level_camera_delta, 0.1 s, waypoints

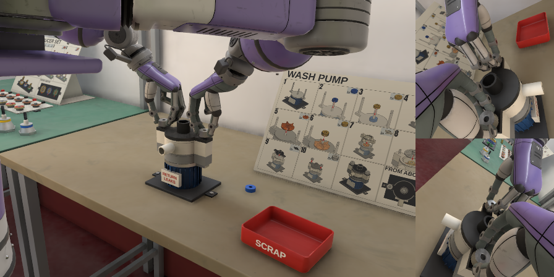R 0 257 786, 0 100 0, -72 0 70, 17, tips 15 30 124, 24 63 125, 6 63 125, -10 41 57. L -101 257 860, -1 100 0, -99 -1 14, 17, tips 15 -30 124, 25 -61 126, 6 -63 125, -10 -42 57. Base. Camera 416, 1 33 94, 100 -3 0

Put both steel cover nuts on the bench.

R499499501500428500486t501514495i499493498m500491497r499502498 L500500500501430500486t502484495i498509497m500507497r500500500 B500500500
